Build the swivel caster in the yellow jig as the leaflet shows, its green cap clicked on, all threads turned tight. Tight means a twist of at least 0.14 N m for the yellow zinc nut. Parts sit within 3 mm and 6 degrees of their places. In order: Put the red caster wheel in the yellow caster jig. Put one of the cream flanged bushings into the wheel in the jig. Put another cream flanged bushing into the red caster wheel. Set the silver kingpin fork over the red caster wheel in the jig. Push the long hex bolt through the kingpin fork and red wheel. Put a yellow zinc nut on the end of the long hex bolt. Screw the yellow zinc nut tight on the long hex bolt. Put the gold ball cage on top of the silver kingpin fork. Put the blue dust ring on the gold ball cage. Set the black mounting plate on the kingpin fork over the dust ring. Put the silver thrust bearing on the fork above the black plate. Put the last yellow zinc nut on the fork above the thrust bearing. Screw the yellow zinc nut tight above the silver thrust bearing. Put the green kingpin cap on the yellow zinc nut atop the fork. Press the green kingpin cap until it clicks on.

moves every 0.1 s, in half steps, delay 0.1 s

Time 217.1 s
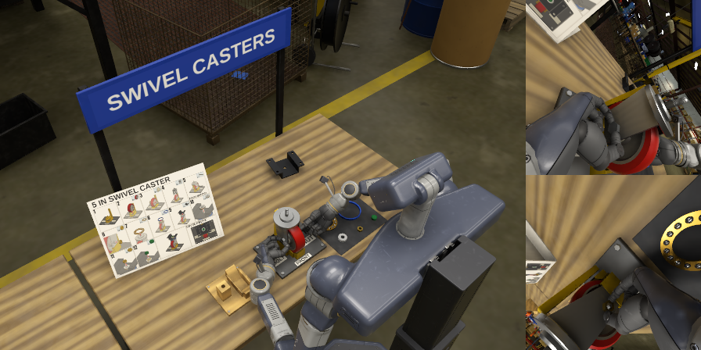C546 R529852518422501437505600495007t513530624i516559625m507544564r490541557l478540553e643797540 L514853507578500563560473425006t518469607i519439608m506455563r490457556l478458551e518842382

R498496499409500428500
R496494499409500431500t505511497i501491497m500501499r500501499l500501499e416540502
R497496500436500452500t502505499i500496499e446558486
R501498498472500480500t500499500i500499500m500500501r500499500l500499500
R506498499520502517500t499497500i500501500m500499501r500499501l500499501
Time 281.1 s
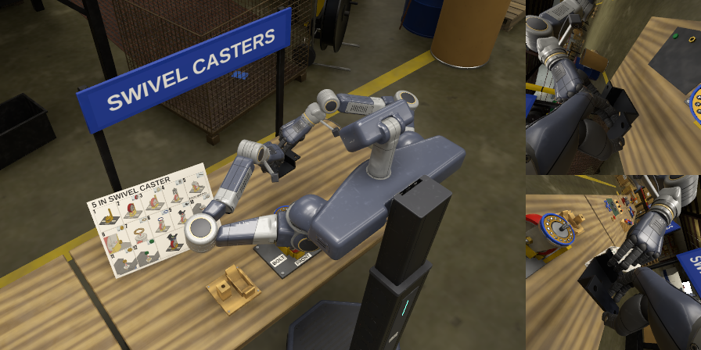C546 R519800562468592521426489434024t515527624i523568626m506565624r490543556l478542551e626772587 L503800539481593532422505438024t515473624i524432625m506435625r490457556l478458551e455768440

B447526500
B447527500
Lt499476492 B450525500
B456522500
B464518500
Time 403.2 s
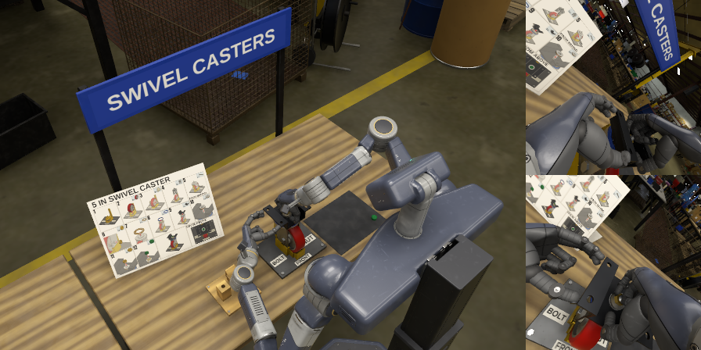C546 R516825512502600495437505578019t517523606i517571608m507543574r490541566l479540560e593759542 L500820503577500564564490423070t515496624i524411626m507411625r490460566l479461559e503834377

Rm500496503
hold
R498484506
R498490503
R496496502m499496503
R494498501i495513493m499496503
R491500499
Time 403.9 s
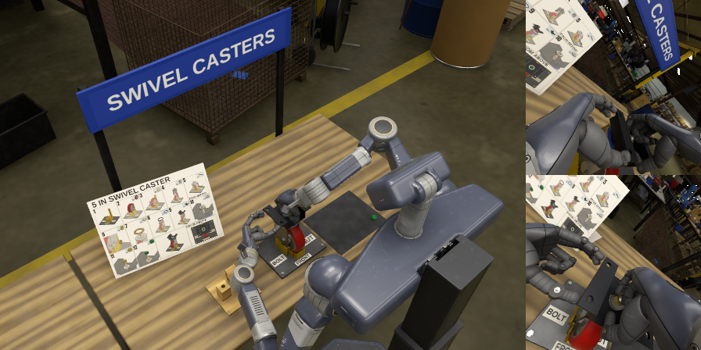C546 R516826512501600496438504578018t517523606i517570608m506543573r490541566l479540560e592759542 L500820503577500564564490424069t515495624i524411626m507411625r490460566l479461559e503834377

R490498498
R488498496i495514494 Lt500501501
hold
hold
hold
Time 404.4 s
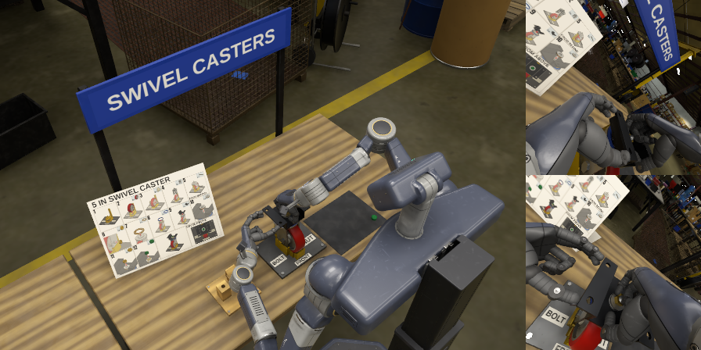C546 R515826512502600497438503579018t517523606i517569608m506543572r490541566l479540560e591760542 L499820503577500564564490423069t515495625i524411626m507411625r490460566l479461559e503834378

Rm500496506
hold
R490498498507504505500e482490490
R488498496507510505500
R486498495505510503500m499496507
R486498495506510502500 Lt500502500
R488498496506512502500 Lt501502499
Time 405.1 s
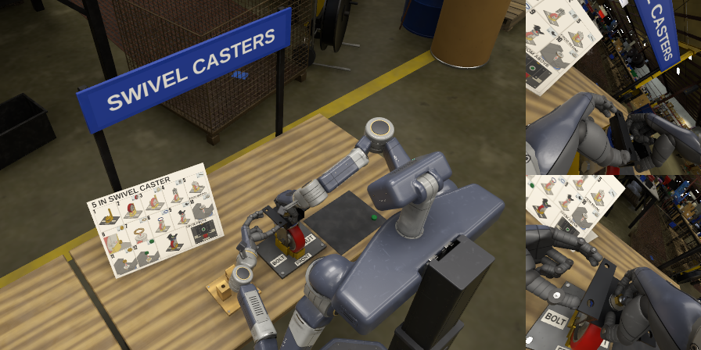C546 R515826512501600497444503583018t517523606i517569608m506542572r490541566l479540560e588759540 L499820502577500564563490423069t515495625i524411626m507411625r490460566l479461559e503834378

R487498498505512503500m499496508
R487498498505512503500
R487500498507512505500m500497508 Lt501502500
R487500498508510503500
R487500498506510502500 Lt501503500
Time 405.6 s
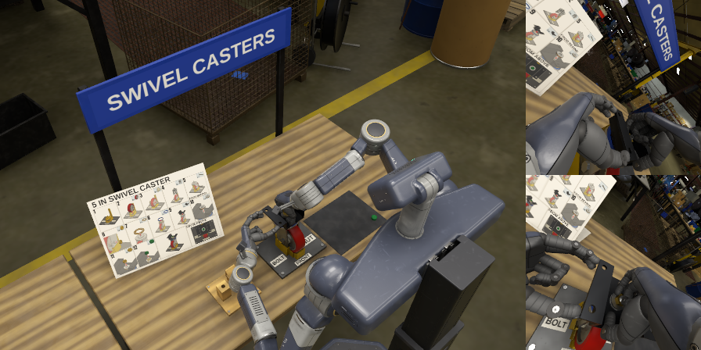C546 R514826511501600498454502589018t517523606i517569608m506542573r490541566l479540560e584759539 L499820502577500564563490423069t515495624i524411626m507411625r490460566l479461559e503834378

Rm500497508
Ri499497501m500500501 Lt500501500
R501498498i500489504m500501500 Lt500499501
Ri501489504m500503497
Ri501493502
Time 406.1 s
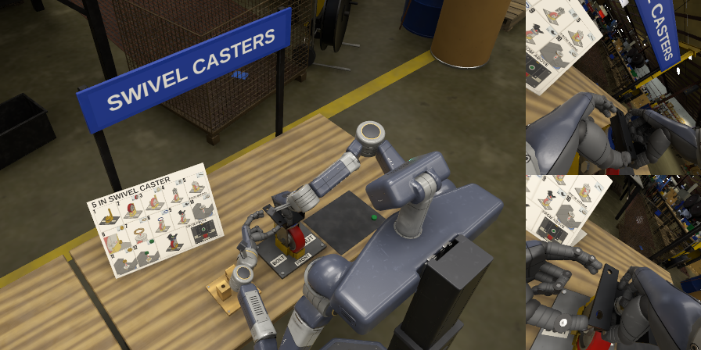C546 R512826511500600500457500590020t516523606i516576606m506540579r490541566l479540560e582760537 L500821503577500564564490423071t515497624i524411626m507411625r490460566l479461559e504834377

Rt502500500i500497501m500502497 Lt499499500
Rt503500500m500502497
R503496500t502500500i500497500
R503486500t501500500i500498500
R503478502t501505499i501493498m500500497r500500498l500500498
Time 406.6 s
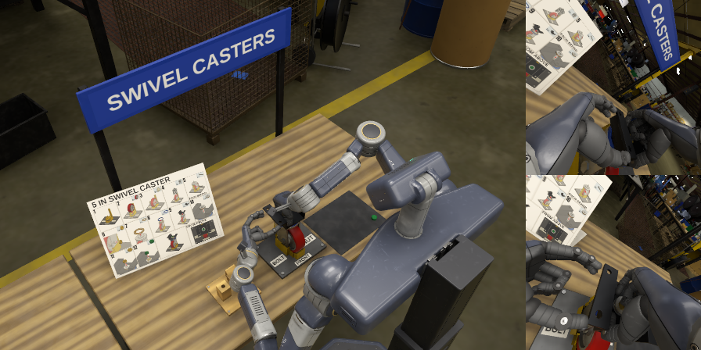C546 R512825511500600500457500590018t516523606i517570607m506544575r490541566l479540560e582759537 L500820503577500564563490423070t515496625i524411626m507411625r490460566l479461559e504834377

R510480510t502511497i502490496m500500497r500500497e515486506
R517486517i502490496m500500497l500500497e523486509
R521492522t500498501i499504502m500500502r500500502l500500501 Lt500499500
R520494521m500500502r500500502 Lt500498499
R514496512
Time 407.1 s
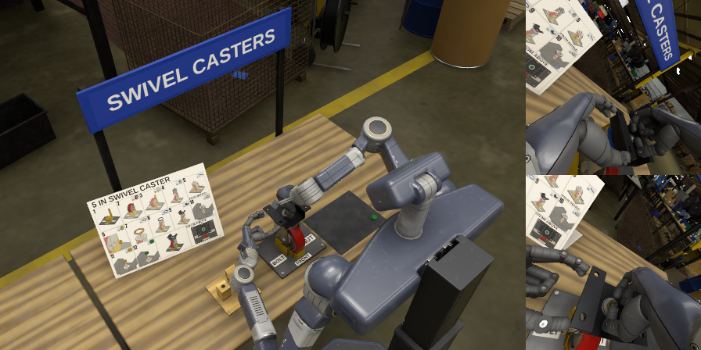C546 R516821516500600500457500590011t517528605i517566607m506543573r490540565l479540559e588757540 L500820503577500564563490423070t515496624i524411626m507411625r490460566l479461559e503834377

Rm500500501r500500501
hold
hold
R502502501500488500500
R502506501500476500500 Lt500500501
R503506500499472502500
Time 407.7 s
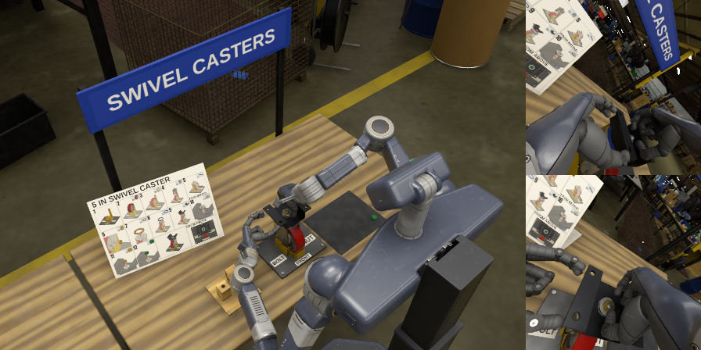C546 R516822517500600500449500586015t517526606i517569608m506543574r490540566l479540559e591757541 L500820503577500564564490423069t515495624i524411626m507411625r490460566l479461559e503834377

R503504500499472502500e529498511
R502504501500472500500
R504506501500474500500
R504512501499480502500
R503516500499486502500
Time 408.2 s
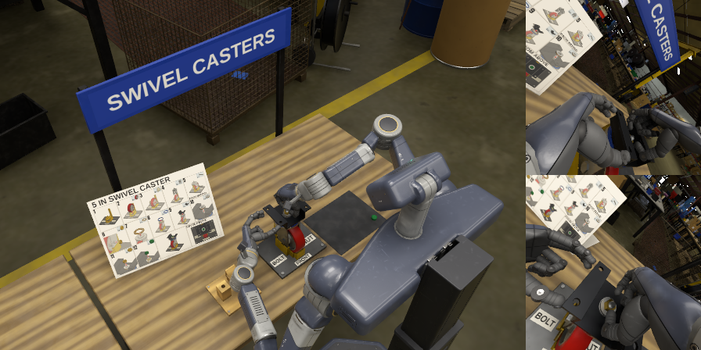C546 R516824517500600500431500572015t517526606i517569608m506543574r490540566l479540559e598758544 L500820503577500564564490423069t515495625i524411626m507411625r490460566l479461559e503834377

R503512500 Lt500501500
hold
hold
Rt501504500i501496500
Rt501505500i501495500
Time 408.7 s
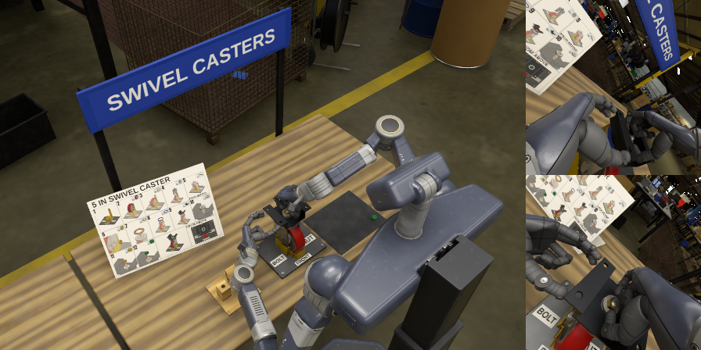C546 R516826517500600500427500569015t517526606i517568608m506543574r490540566l479540559e599759544 L500820503577500564564490423069t515496625i524411626m507411625r490460566l479461559e503834377

Ri501495500
Ri500495500
Rt499497500i500495500
Ri500495500
Rt500499500i500499500
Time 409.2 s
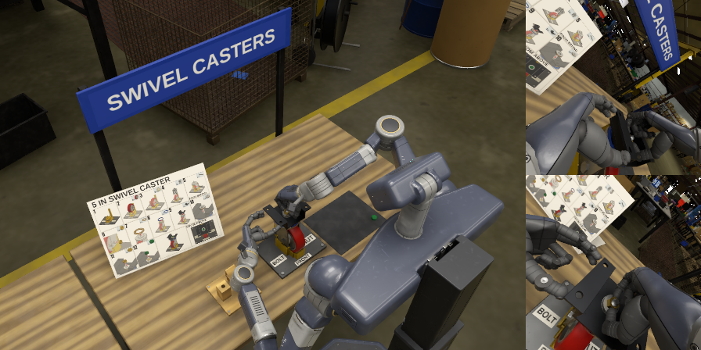C546 R516826517500600500428500569010t517527606i518561608m506543574r490540566l479540559e599759544 L500820503577500564564490423070t515496625i524411626m507411625r490460566l479461559e503834377

Rt501506498i501495497m500500499r500500499
Rt501513496i502490494m500500497r500500497l500500498
Rt502516493i503486491
R501498498i503487492m500500497r500500497l501500497
Rt501516493i503485492m500500497r500500497
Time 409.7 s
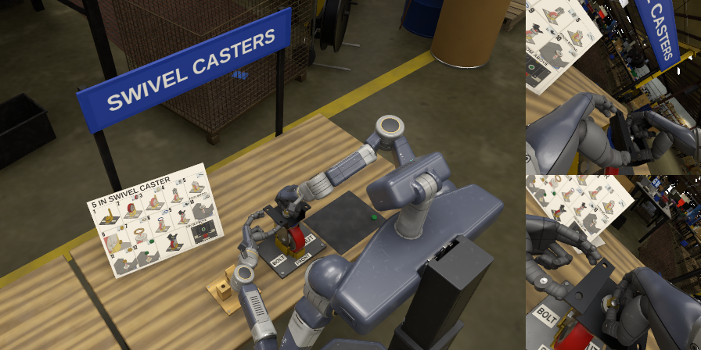C546 R516826517500600500428500569007t518530606i519560608m506543571r491540563l479540557e599759544 L500820503577500564564490423070t515496625i524411626m507411625r490460566l479461559e503834377

Ri502484491m500500497l501501498
Rm500500497r499500497l500500498
Lt501499500
R501500498500500500500t501515492m500500497r500500497l500500498 Lt501499499
R501500498500512500500
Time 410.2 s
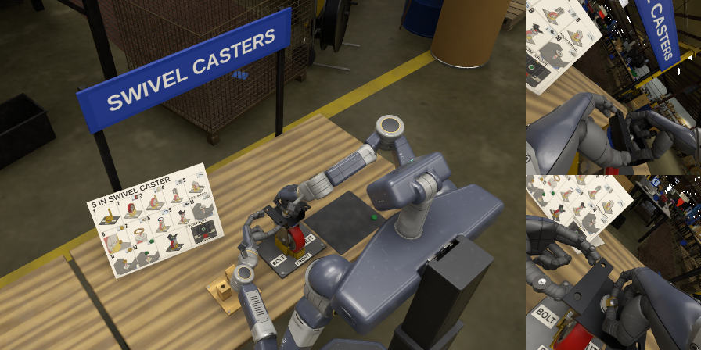C546 R516826517500600500428500570006t518531607i522560609m506543567r490540559l479540554e599759544 L500820503577500564564490423070t515496624i524411626m507411625r490460566l479461559e503834377

R500500497500524500500i500484490m500500497r500501498l500501498
R500500497500530500500
R501500498500530500500e469496488
R504500501500518500500t505514492m500501499r500501499l500501499 Lt500499501
Lt500500501
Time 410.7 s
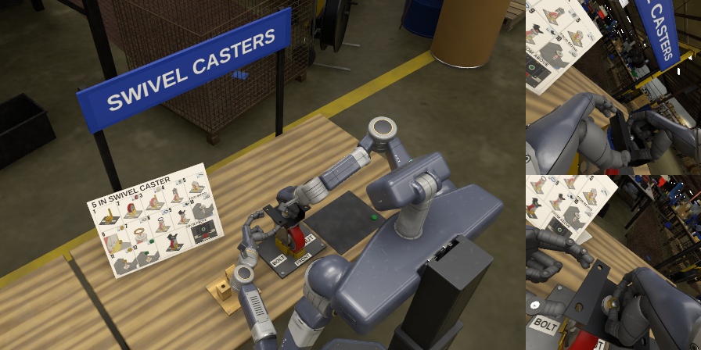C546 R516826517499600500446500584006t514531607i518561609m506543564r490541557l478541552e592759542 L500820503577500564564490423069t515495624i524411626m507411625r490460566l479461559e503834377

hold
Rm500501499r500501499l500500499
R503500500500504500500 Lt499500500
R503500500500514500500
R503500500500524500500
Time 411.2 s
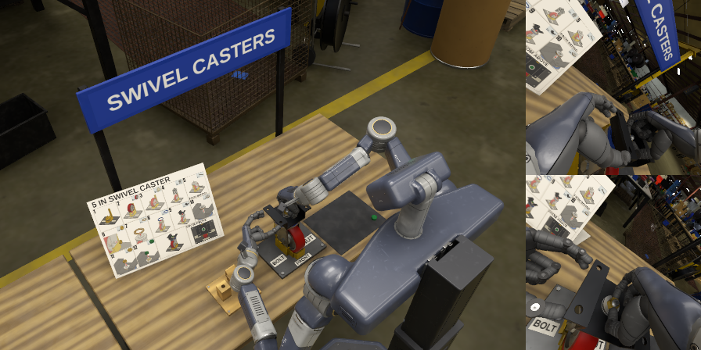C546 R516826517499600500451500587007t514531607i518561609m506545563r490542556l478542551e591759542 L500820503577500564564490423070t515496624i524411626m507411625r490460566l479461559e503834377

R503500500500528500500
R503500500500526500500
R504500501498518499500t508515491r499501500
hold
hold
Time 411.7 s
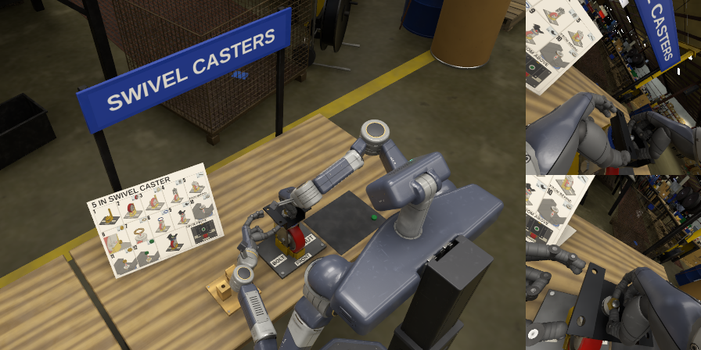C546 R516826517500600500464500593007t512531607i518561609m506545563r490543556l478542551e586760540 L500821503577500564564490423069t515496624i524411626m507411625r490460566l479461559e503834377

hold
hold
hold
R506500499500504500500
R506500499500512500500
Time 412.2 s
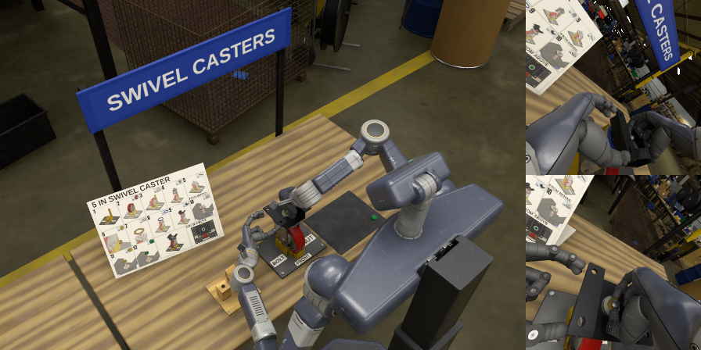C546 R516825517500600500465500594007t512531607i518561609m506545563r489543556l478542551e586760539 L500821503577500564564490423070t515496624i524411626m507411625r490460566l479461559e503834377

R506500499499520502500t510515491i503484491e484500491
hold
R503502500499506502500
Ri499483489 Lt500501500
hold
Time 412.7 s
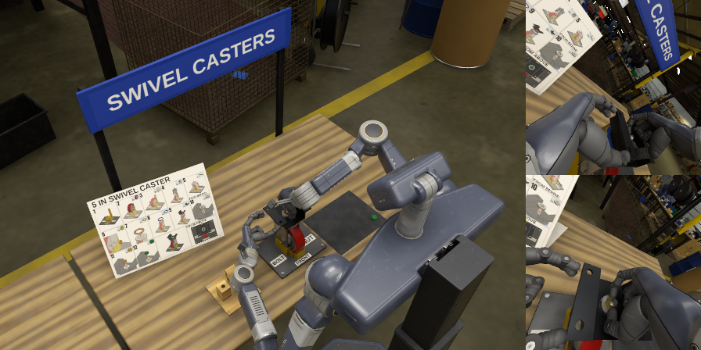C546 R517825517500600501472499596007t515531608i523560609m506545563r489543556l478542551e584760538 L500820503577500564564490423069t515495624i524411626m507411625r490460566l479461559e503834378

Rt506513494i498484489
R501502498t504504498i503494497
Rt501499500i505499500
Rt500497500i503501499
Rt500496500i502503500
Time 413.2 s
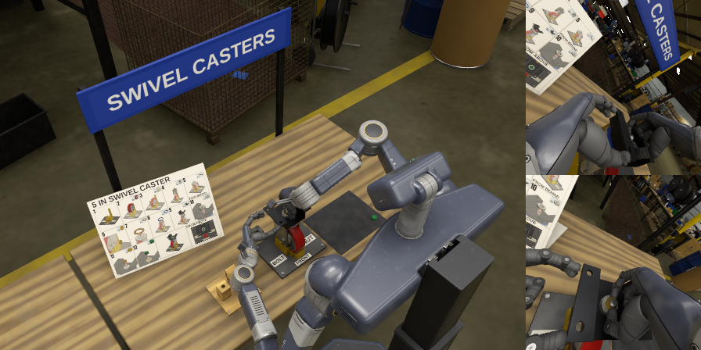C546 R517825517500600500473500596009t515529608i523561609m506545563r489543556l478542551e584760538 L500820503577500564563490423070t515496624i524411626m507411625r490460566l479461559e503834378

Rt500495501i501505500
Rt501493501i499509500m500499505r500497503l501499504
Rt501497499i497507499m500499506r500498504l500499503 Lt500499500
Rt502500498i496504499m500500506r501498509l501498506
Ri496500499m500500506r500499509l500499503
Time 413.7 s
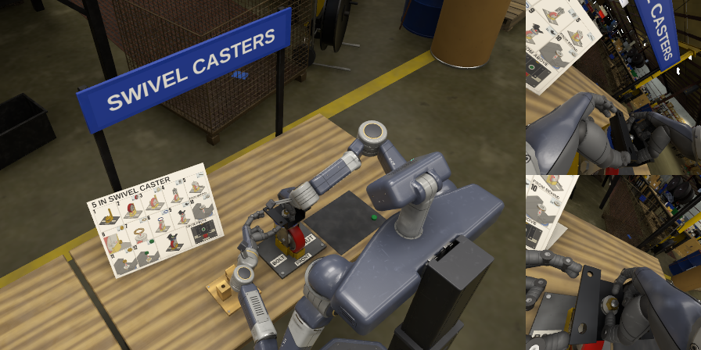C546 R516825516500600500473500596019t516523608i521570608m506544568r490540559l478540554e584760538 L500820503577500564564490423070t515496624i524411626m507411625r490460566l479461559e503834378

Rm500500505r500500508l500500503
R503500502i497500499m500499504r500500507l500500502
R503496502r500502507
R503492500i499500500m500500501
R503488500m500500501r500501503l501500501
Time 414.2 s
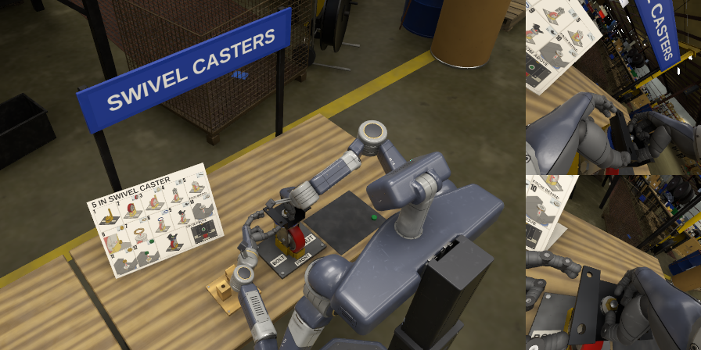C546 R516824516500600500473500596017t517524607i517569607m506543573r490540571l478539558e584759538 L500821503577500564564490423071t515497624i524411626m507411625r490460566l479461559e503834378

R503490500r500499498l501500501 Lt500498500
Rr500498496
hold
Rr500500498
R503494500r500500498 L500498497t501498501
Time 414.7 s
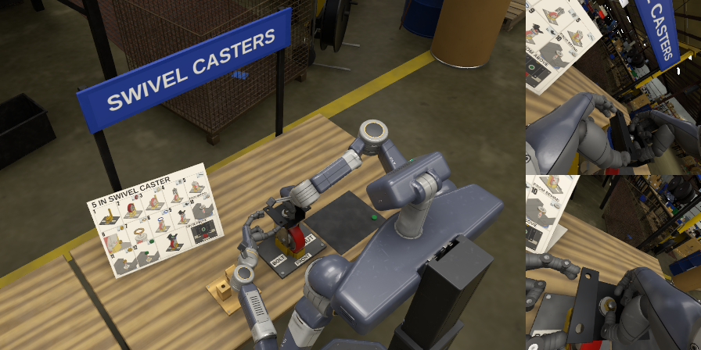C546 R516823516500600500473500596017t517524607i517569608m506543574r490539568l479539559e584759538 L500820503577500564564490423070t515497624i524411626m507411625r490460566l479461559e503834377

R503472500 L486498485
R510450502500498500500t500498500i500502500r500501499e514472500 L471496465
R542448513500490500500r500501499e555464516 L469488437
R576456524500480500500e594470529 L472480417t500501500
R582474526500478500500e603484530 L483478423
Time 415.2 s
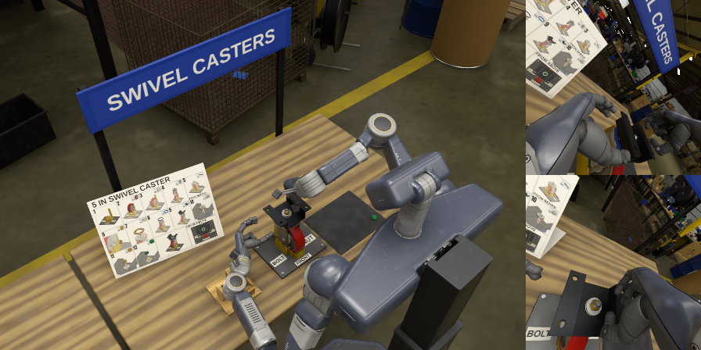C546 R524813519500600500465500594019t517523607i517571608m506543574r490540566l479539559e596752542 L492818490576500564564490424069t515495625i524411626m507411625r490460566l479461559e508832370

R574490523500480500500e593496521 L493480437
R566496521500482500500e588508517 L494482442e503464451
R573498524500480500500e607536518 L492482445e467412426
R594498529498474499500e640562512 L492484448e447376419
R610498535500472500500e668574493 L495490462e459400447
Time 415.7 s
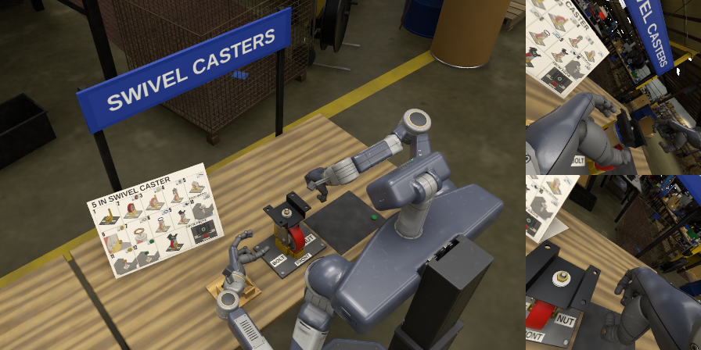C546 R546811526500600499447500585020t517523607i517571608m506543574r490540566l479539559e627759547 L490814474577500564564490424069t515495625i524411626m507411625r490460566l479461559e505814353

R616500540500470500500 Le481456482
R616502540500470500500 L504498498
R613502537500470500500 L503500500
R611508536501470498500
R609522537501470498500
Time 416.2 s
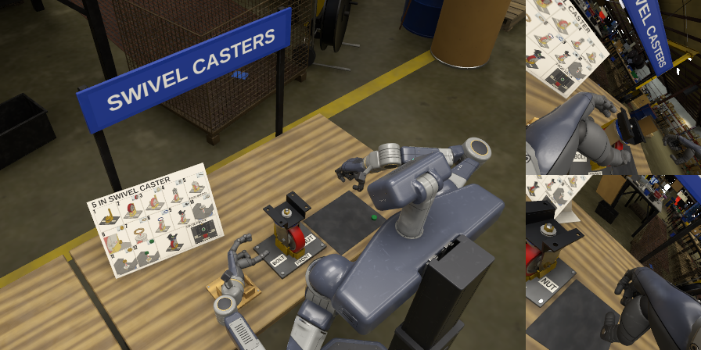C546 R577812537499600500425500566020t517523607i517571608m506543574r490540566l479539559e674778525 L490813472577500564564490424069t515496625i524411626m507411625r490460566l479461559e503808350

R599544533501472498500e582574372
R587568529501476498500e551570385
R562570519501484498500e524556417
R533550508501492498500e510534454
R515534503501496498500
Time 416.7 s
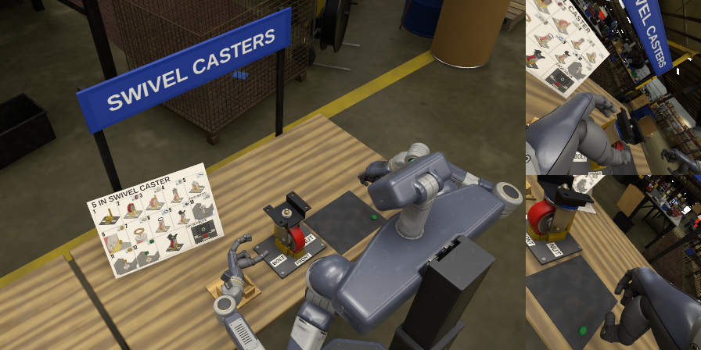C546 R596827543499600500414500551020t517523607i517571608m506543574r490540566l479539559e687795498 L490813472577500564564490424069t515496625i524411626m507411625r490460566l479461559e503809351

R510528502e493538483
R509528504500496500500e475580480
R509528504e442628474
R510528502501498498500e421638470
R512532501501498498500e414618467
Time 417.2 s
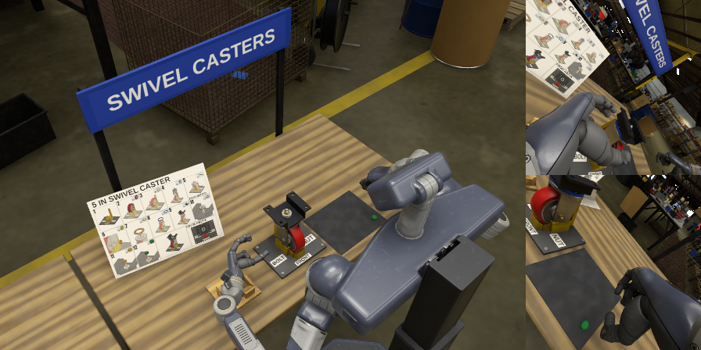C546 R599835545499600500413499549020t517523607i517571608m506543574r490540566l479539559e676820491 L490813472577500564564490424069t515496625i524411626m507411625r490460566l479461559e503808351

R512540501e398610461
R512548501500498500500e382600456
R513552502498496499500e382578456
R513556502498496499500e389556459
R512572504501496498500e378546454
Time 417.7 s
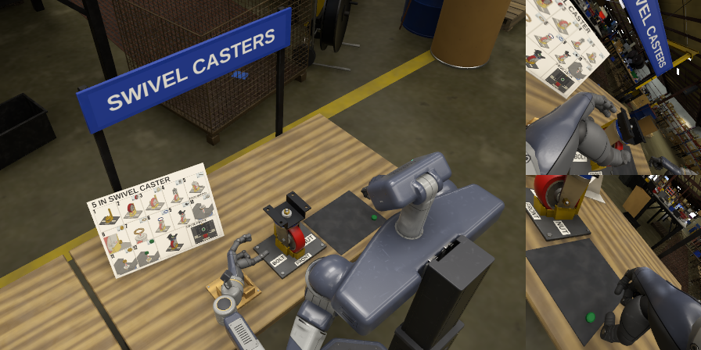C546 R602849546500600500411500546020t517523607i517571608m506543574r490540566l479539559e645844479 L489813472577500564564490424069t515496625i524411626m507411625r490460566l479461559e503808351

R514588505501496498500e373534451
R510578500e400516462
R504556498e434506476
R503530500e468502490
R503508500500498500500e492500497
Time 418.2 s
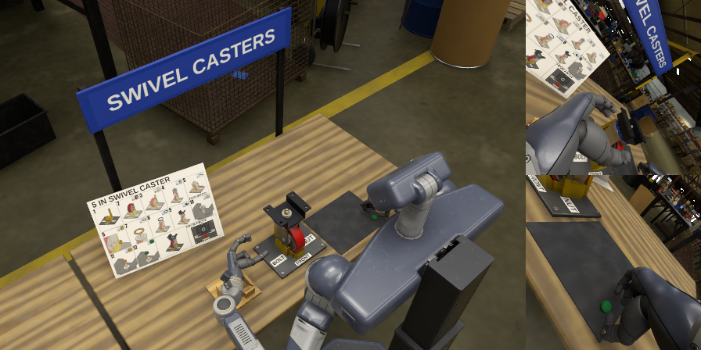C546 R604867546500600500411500545020t517523607i517571608m506543574r490540566l479539559e622849470 L489813472577500564564490424069t515496625i524411626m507411625r490460566l479461559e503808351

Re502500501
hold
hold
R500510500
R500522500
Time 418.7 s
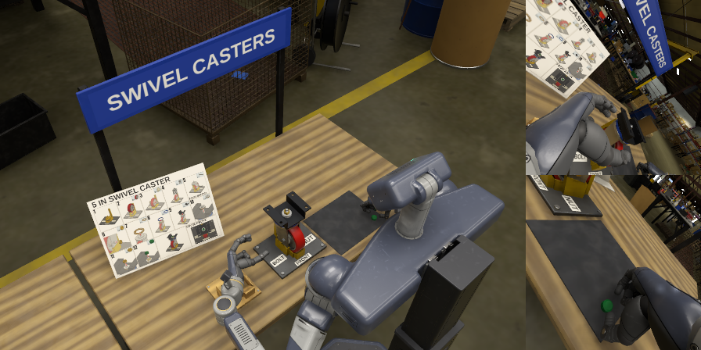C546 R604868546500600500410500544020t517523607i517571608m506543574r490540566l479539559e622849470 L489813472577500564564490424069t515496625i524411626m507411625r490460566l479461559e503808351

R503526500502502501500
R503520500
R501512498
hold
R503500500
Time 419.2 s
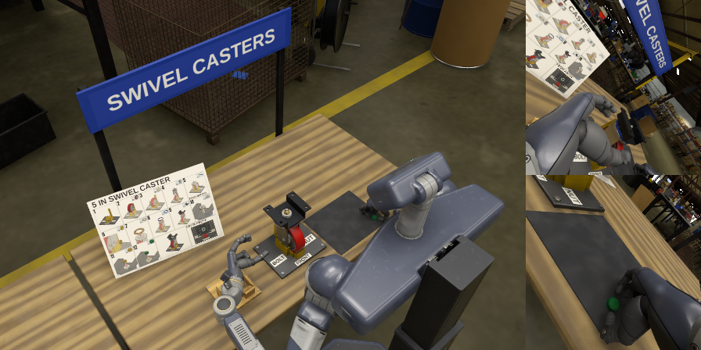C546 R604872546500600500411499545020t517523607i517571607m506543574r490540566l479539559e617849468 L489813472577500564564490424069t515496625i524411626m507411625r490460566l479461559e503808351

Rt500504500i500496500
Rt500505500i500495500
hold
Ri500495501
Rt500502500i500495501
hold
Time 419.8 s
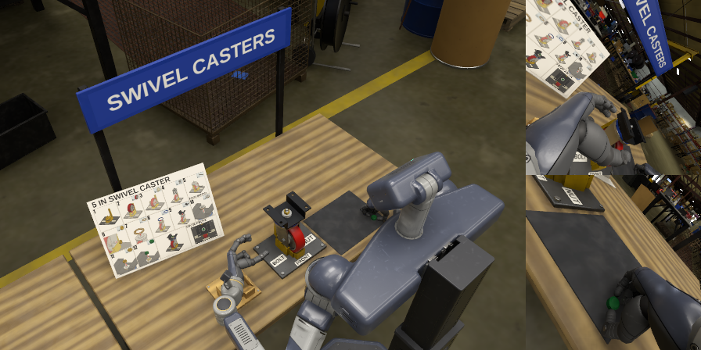C546 R604872546500600500411499545012t517528607i517565608m506543574r490540566l479539559e618849468 L489813472577500564564490424069t515496625i524411626m507411625r490460566l479461559e503808351

Rt501503500i501495500
Ri501494500
Rt500500499i500498499
Rt500502498i501496498m500500498r500500498l500500499
R503500500t500504497i501495497m500500497r500500497l500500497
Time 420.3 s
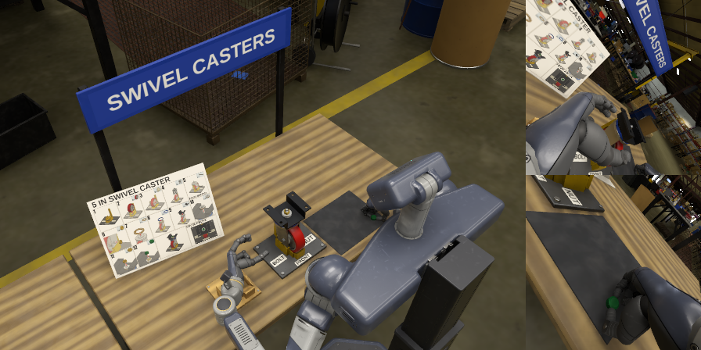C546 R604872546500600500411500545010t517528606i518562608m506543574r490540566l479540559e618849468 L489813472577500564564490424069t515496625i524411626m507411625r490460566l479461559e503808351

R503488500m500500497
R501474498t500505498i501494497m500500497r500500497
R501466498t500504499i501494498m500500497r500500497l501501498
R501466498t500502500i501496499m500500497l501501498e519500515
R501478498t500501499i500497499m500500497r500500497l500501498
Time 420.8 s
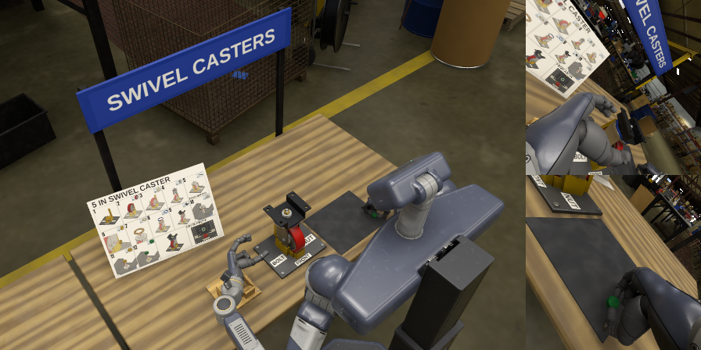C546 R604865546500600500411500545008t518530607i518562608m506543569r490540561l479540555e622849471 L489813472577500564564490424069t515496625i524411626m507411625r490460566l479461559e503808351

Rm500501498r500501498
Ri500496498
hold
R500496500
R497476498
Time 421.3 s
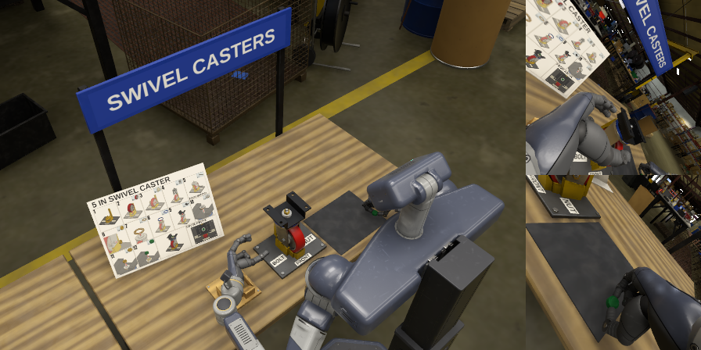C546 R604864546500600500411500545009t518530606i518562608m506544567r490541559l478541554e622849471 L489813472577500564564490424069t515496625i524411626m507411625r490460566l479461559e503808351

R493450495
R487424494
R483404493
R481394492m500500501r500501501l500499501
R479390492t499502499i501495498r499501500
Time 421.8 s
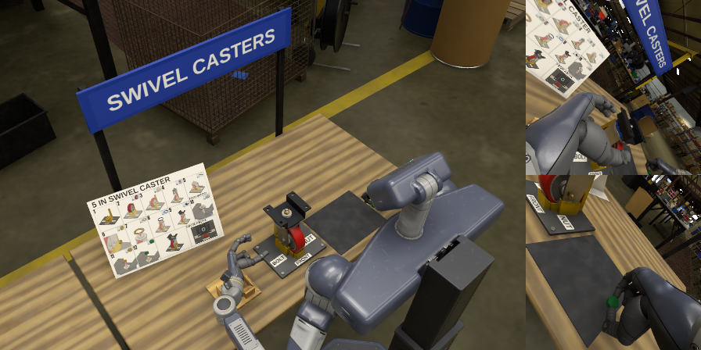C546 R600845545500600501411500545009t518530606i518562608m506544567r490541559l478541554e636846485 L489813472577500564564490424069t515496625i524411626m507411625r490460566l479461559e503808351

R474392492m500500499r499501499l500500499e571450608
R466396489500502500500t499503499i501494498m500500498r500501498e577428610
R449408482t500504498i501493497m500500497r500501498l501501498e571412608
R431422474499502502500m500500497r500501498l501501498e551402606
R415444468499504502500r500501498l500501498e526400599
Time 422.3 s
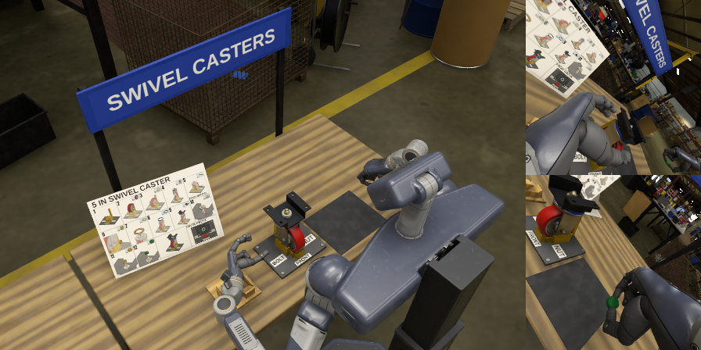C546 R589818542501600501411500545008t517530607i518562608m506544565r490542558l479541553e655825516 L490813472577500564564490424069t515496625i524411626m507411625r490460566l479461559e503808351

R404466467499504502500e505400591
R398484465499504502500m500501499e471416584
R394494463e431444574
R394498463499504504500e409462561
R394500463
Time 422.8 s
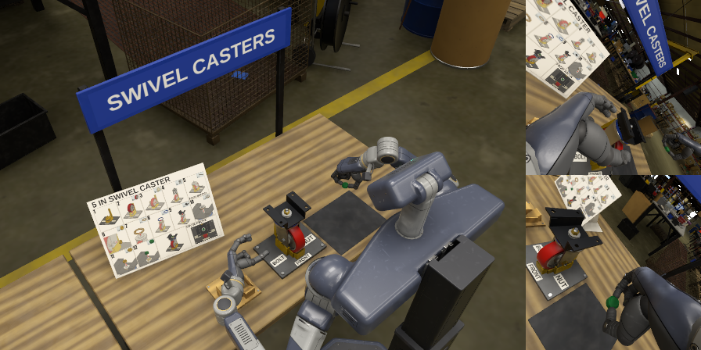C546 R558811531501600500413501548009t517530607i518562608m506545563r490543556l478542551e642804538 L489813472577500564564490424069t515496625i524411626m507411625r490460566l479461559e503808351

R396500464499504502500
R396500464
R397502462502502501500e389470515
R399506463502504501500e396476506
R405516465e406484495
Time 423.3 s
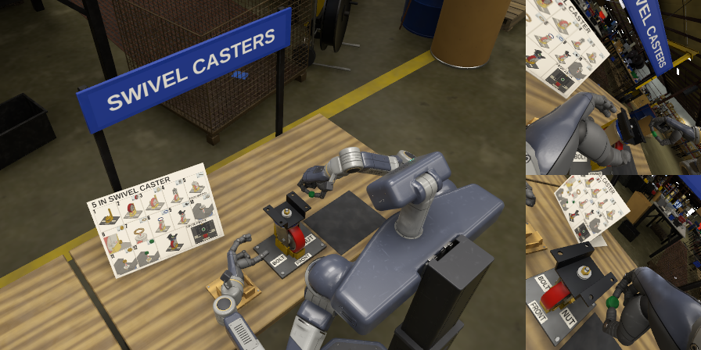C546 R532812522501600500414501551009t517530607i518562608m506545563r490543556l478542551e611796545 L489813472577500564564490424069t515496625i524411626m507411625r490460566l479461559e504808350

R419526470500502503500
R449532482
R483536493
R500522500t500503498i501494497
R504506501t500501499i501496498m500499501
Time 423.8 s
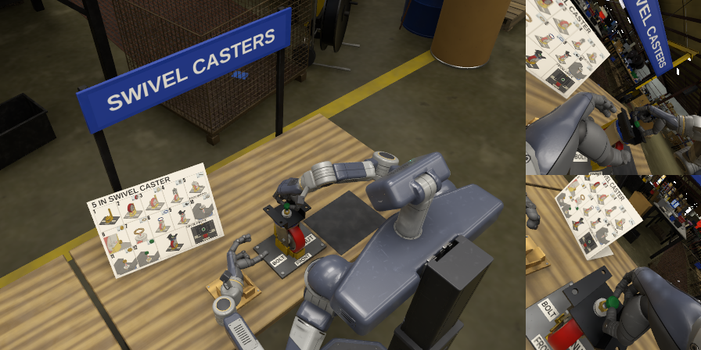C546 R516820517500600500415500552009t517530607i518562608m506545563r490543556l478542551e601798542 L489813472577500564564490424069t515496625i524411626m507411625r490460566l479461559e504808350

R503500500500500500500m500499502r500499501l501499502
Rm500499503r500499502
Rm500499503r500499503l501499502
R503506500502500501500m500500503l500500502
R503512500503500502500
